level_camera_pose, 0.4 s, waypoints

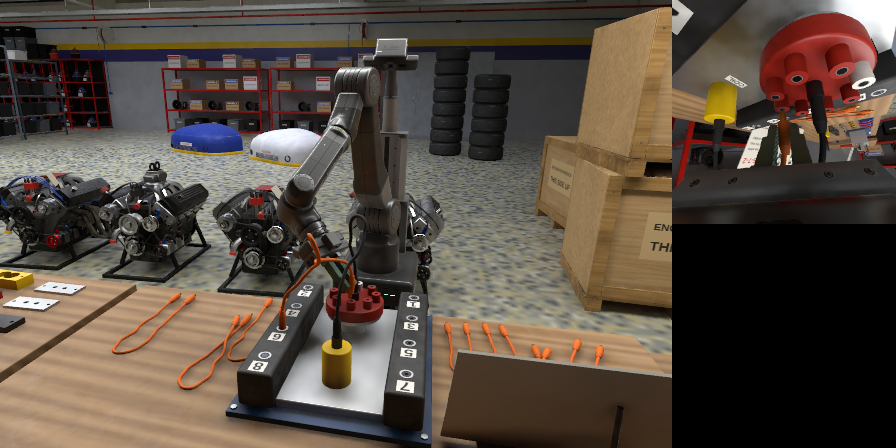R 29 413 910, 56 66 -50, 67 0 75, 14. Base. Camera 577, 0 29 96, 100 -1 0
R507603477556566450567500575014 B500500500

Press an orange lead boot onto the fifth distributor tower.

R507605477561558445567501574000
